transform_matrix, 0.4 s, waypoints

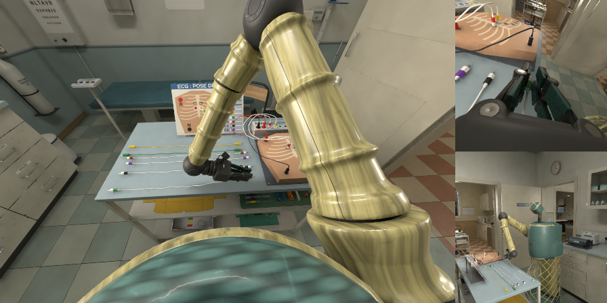R 497 -144 896, -6 -92 -39, -100 6 0, 14. Base. Head -8 47. Camera 129 -11 1456, 68 -9 -73, -14 -99 0
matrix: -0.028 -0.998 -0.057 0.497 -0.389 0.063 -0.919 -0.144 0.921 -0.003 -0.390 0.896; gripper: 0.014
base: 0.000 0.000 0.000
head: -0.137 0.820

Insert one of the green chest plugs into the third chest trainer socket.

matrix: -0.038 -0.998 -0.058 0.495 -0.554 0.069 -0.829 -0.186 0.831 0.000 -0.556 0.986; gripper: 0.007
